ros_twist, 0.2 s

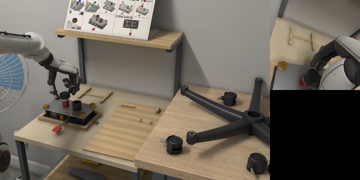R 560 71 127, 0 1 -100, 93 -37 0, 59, tips 21 26 177, 34 106 178, 9 106 178, -14 57 93, -30 56 84. Base. Camera -494 -786 785, 81 39 -44, 43 -90 1

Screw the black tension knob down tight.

twist: {linear: {x: -0.002, y: 0.005, z: 0.064}, angular: {x: 0.00, y: 0.00, z: 0.00}}
gripper: {position: 0.058}
thumb: {thumb_x: 0.000, thumb_y: 0.000, thumb_z: 0.000}
index: {index_x: 0.000, index_y: 0.000, index_z: 0.000}
middle: {middle_x: 0.000, middle_y: 0.000, middle_z: 0.000}
ring: {ring_x: 0.000, ring_y: 0.000, ring_z: 0.000}
little: {little_x: 0.000, little_y: 0.000, little_z: 0.000}
cmd_vel: {linear: {x: 0.000, y: 0.000}, angular: {z: 0.00}}
